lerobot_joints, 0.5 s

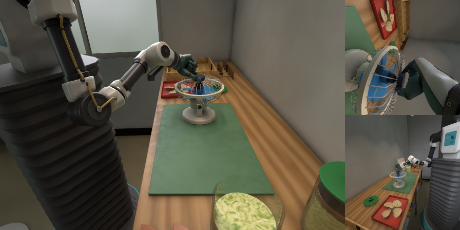R joints -11 18 123 -4 -53 -39, 438 -352 202, 47 -63 -62, 81 58 3, 25, tips 10 20 124, 14 74 125, 6 44 63, -10 42 56, -22 42 51. Torso joints 434. Base. Camera -258 -803 490, 66 57 -49, 63 -77 -5
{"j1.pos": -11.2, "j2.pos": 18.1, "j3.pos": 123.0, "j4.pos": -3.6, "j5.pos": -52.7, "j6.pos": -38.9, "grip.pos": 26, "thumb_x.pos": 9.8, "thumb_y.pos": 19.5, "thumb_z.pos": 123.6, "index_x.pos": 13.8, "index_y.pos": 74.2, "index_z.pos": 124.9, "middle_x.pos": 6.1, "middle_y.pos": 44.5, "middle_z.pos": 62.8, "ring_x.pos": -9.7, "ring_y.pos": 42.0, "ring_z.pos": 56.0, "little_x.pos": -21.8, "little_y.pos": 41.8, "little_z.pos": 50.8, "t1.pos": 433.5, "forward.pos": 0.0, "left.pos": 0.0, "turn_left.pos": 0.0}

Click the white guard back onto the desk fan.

{"j1.pos": -10.4, "j2.pos": 19.6, "j3.pos": 124.0, "j4.pos": -1.4, "j5.pos": -56.1, "j6.pos": -38.7, "grip.pos": 10, "thumb_x.pos": 17.9, "thumb_y.pos": 47.8, "thumb_z.pos": 116.0, "index_x.pos": 18.9, "index_y.pos": 45.9, "index_z.pos": 116.9, "middle_x.pos": 6.1, "middle_y.pos": 44.6, "middle_z.pos": 62.8, "ring_x.pos": -9.8, "ring_y.pos": 42.2, "ring_z.pos": 55.9, "little_x.pos": -21.5, "little_y.pos": 41.8, "little_z.pos": 50.7, "t1.pos": 432.9, "forward.pos": 0.2, "left.pos": 0.0, "turn_left.pos": 0.0}
